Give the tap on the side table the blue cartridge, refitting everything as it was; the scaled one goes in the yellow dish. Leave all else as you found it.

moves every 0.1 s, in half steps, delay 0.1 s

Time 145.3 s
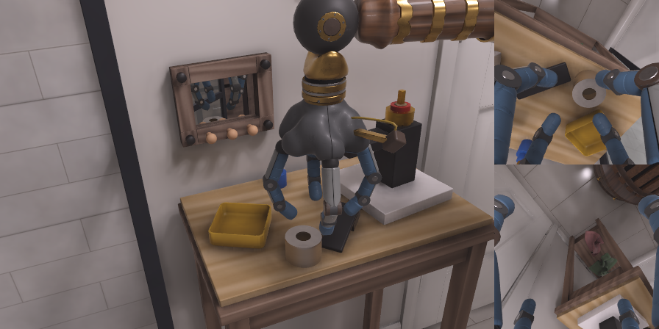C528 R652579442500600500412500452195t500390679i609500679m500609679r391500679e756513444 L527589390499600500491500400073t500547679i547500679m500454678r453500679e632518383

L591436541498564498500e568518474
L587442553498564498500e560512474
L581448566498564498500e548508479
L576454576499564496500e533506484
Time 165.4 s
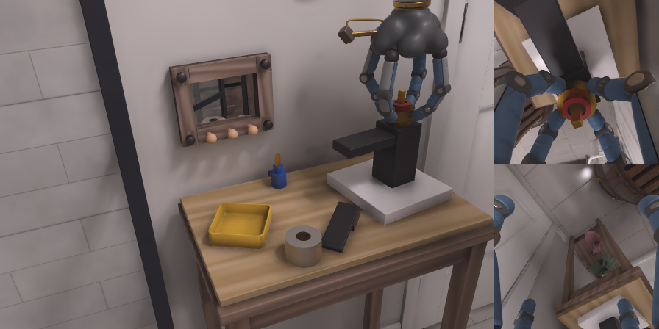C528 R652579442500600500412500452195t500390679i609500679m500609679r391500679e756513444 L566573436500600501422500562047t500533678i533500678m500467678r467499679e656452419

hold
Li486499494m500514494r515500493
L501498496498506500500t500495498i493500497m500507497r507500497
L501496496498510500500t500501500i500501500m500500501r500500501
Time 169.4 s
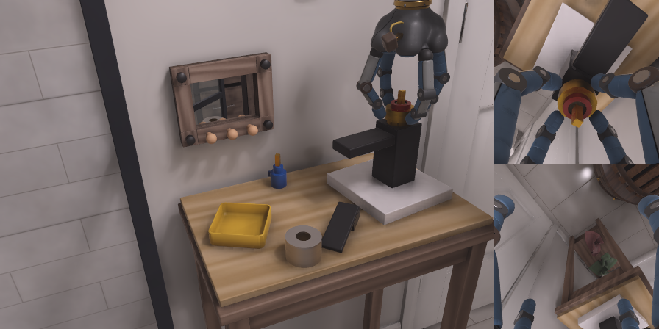C528 R652579442500600500412500452195t500390679i609500679m500609679r391500679e756513444 L567573436500600500402500481060t500539679i540500679m500460679r460500679e654516381

L498498498500498500500t500496500i496500500m500504500r504500500
L500498498500496500500i491500500m500510500
Lt500496500i496500500m500504500r504500500
L500498498500490500500t500496500i495500500m500505500r504500500
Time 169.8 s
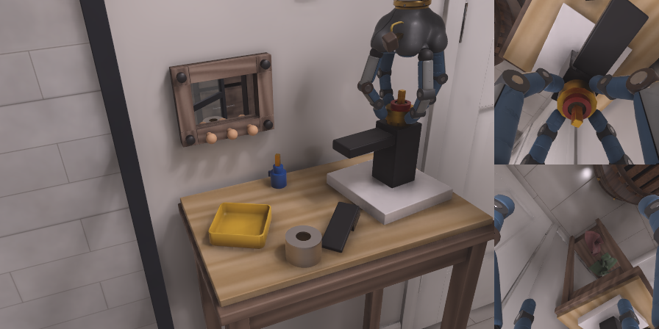C528 R652579442500600500412500452195t500390679i609500679m500609679r391500679e756513444 L567572436500600499402500479051t500536679i535500679m500466679r464500679e654516381

L498498498502452500500t500501500i501500500m500499500r504500500e510474526
L498500498502412500500t500498499i496500499m500503499r502500499
L500500498500394500500t500494498i490500496m500510496r508500497e524448546
L501498496500392500500t500490496i484499493m500516493r514500494
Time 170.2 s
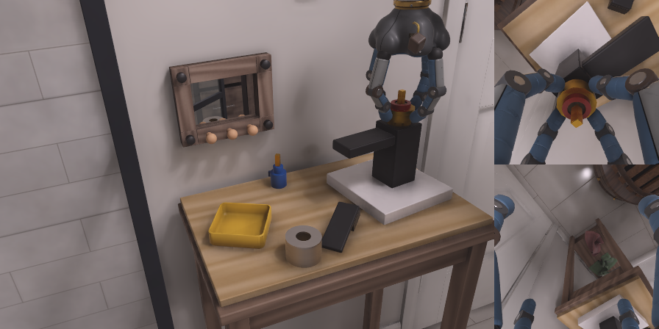C528 R652579442500600500412500452195t500390679i609500679m500609679r391500679e756513444 L566573436500600500428500430049t500535679i534501679m500466679r465499679e659508388

L500498498500394500500t500489496i483499493m500517493r516501493e516446545
L498498498500396500500i484499493
L498496498500398500500e508446540
L499496496500398500500
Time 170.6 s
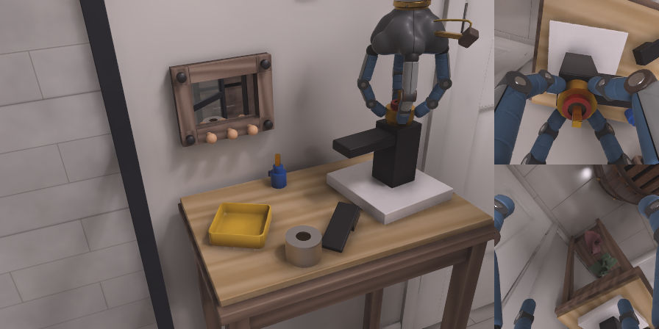C528 R652579442500600500412500452195t500390679i609500679m500609679r391500679e756513444 L566573436500600500501500400047t500534678i533501678m500467679r466500678e663497396

L499498496500398500500e503448537
L499498496500398500500
L499498496500396500500
L499498496500396500500e495450532
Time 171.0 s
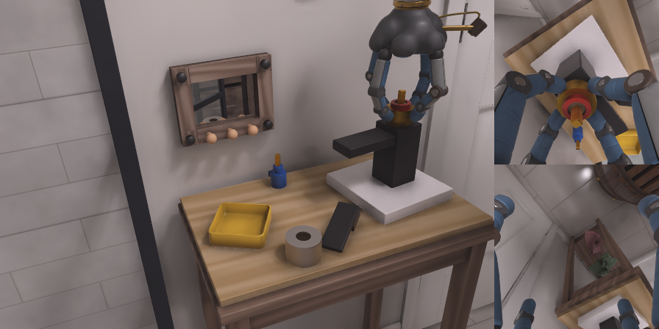C528 R652579442500600500412500452195t500390679i609500679m500609679r391500679e756513444 L566573436500600500572500430047t500534679i533500678m500467679r466500678e664486403

L499498496500398500500
L500498498500402500500
L498498498500402500500e491458523
L499498496500402500500
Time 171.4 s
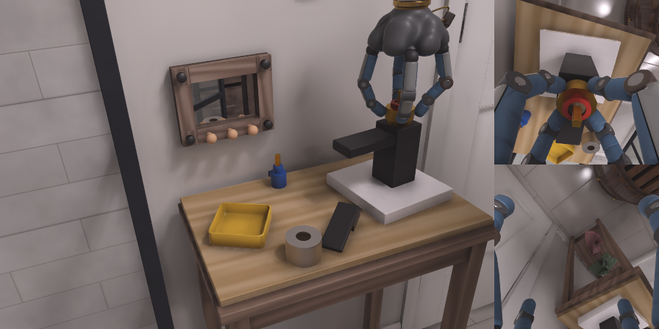C528 R652579442500600500412500452195t500390679i609500679m500609679r391500679e756513444 L566573436500600500600500500047t500534679i533501678m500467679r466500678e664476409

L501498496500402500500
L500496498500402500500e489460519
L499498496500402500500
L498498498500402500500
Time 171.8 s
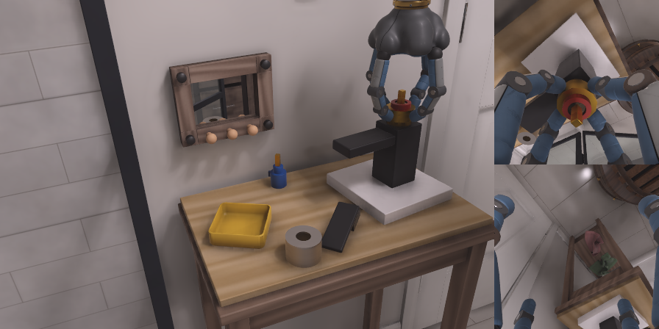C528 R652579442500600500412500452195t500390679i609500679m500609679r391500679e756512444 L566572436500600500573500569047t500534679i533500678m500467679r466500678e662467413

L500498498500402500500e488464516
L500498498500404500500t500490495i485500493r515499494
L500496498500404500500
L501496496500404500500e486470512
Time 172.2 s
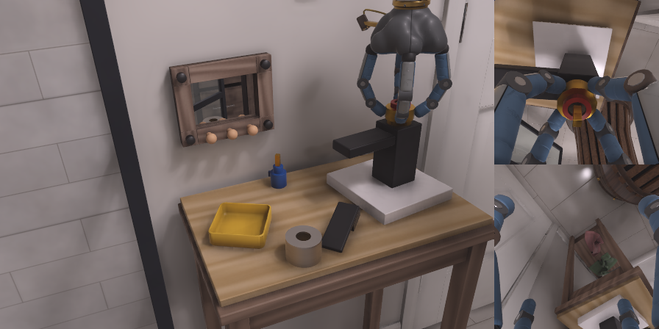C528 R652579442500600500412500452195t500390679i609500679m500609679r391500679e756513444 L567572436501600500507500600047t500534678i533500678m500467679r466500678e660460416

L499496496500404502500
L498494498500406500500
L500492498500406500500e484470510
L500492498500414500500e484470510
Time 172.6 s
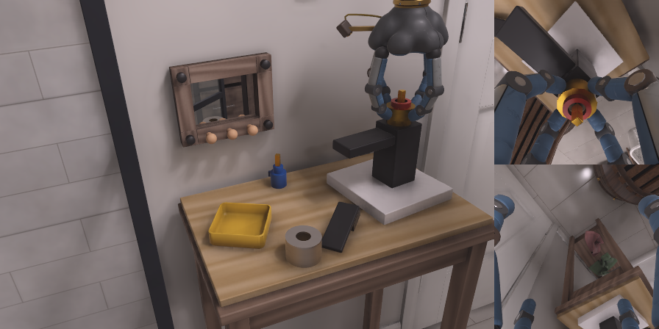C528 R652579442500600500412500452195t500390679i609500679m500609679r391500679e756513444 L566571436500600500438500579047t500534678i533500678m500467679r466500678e657453418

L500496498500448500500
L499496496500482500500
L499498496
hold
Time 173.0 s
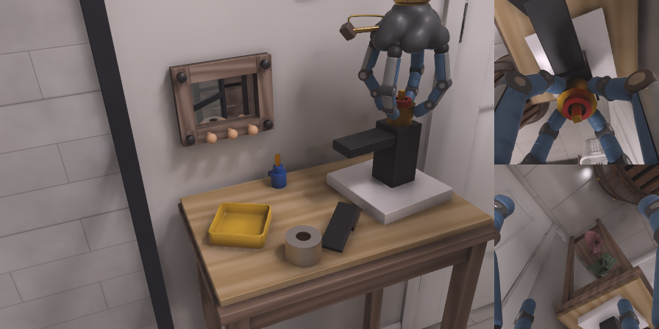C528 R652579442500600500412500452195t500390679i609500679m500609679r391500679e756513444 L567571436500600500421500562047t500534678i533500678m500467679r466500678e657450419

L498494498
L500474498
L501452496
L499434496
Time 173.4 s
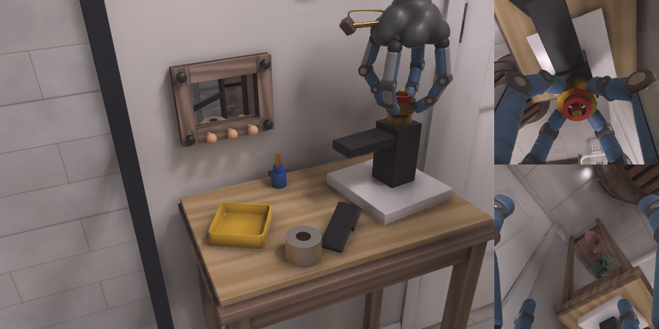C528 R652579442500600500412500452195t500390679i609500679m500609679r391500679e756513444 L566566436500600500422500562047t500534678i533500678m500467679r466500678e658447419

L497432495500504500500e501462504
L481452481500514500500e487474506
L459480464500524500500e464498509
L433508446500534500500
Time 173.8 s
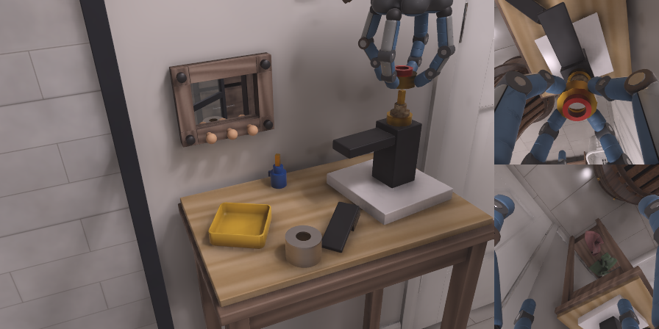C528 R652579442500600500412500452195t500390679i609500679m500609679r391500679e756513444 L562556433500600500428500570047t500534678i533500678m500467679r466500678e656442420

L417526433500544500500
L414538427500548500500
L415542429500550500500i485501494e415554502
L415546429500550500500e414558496
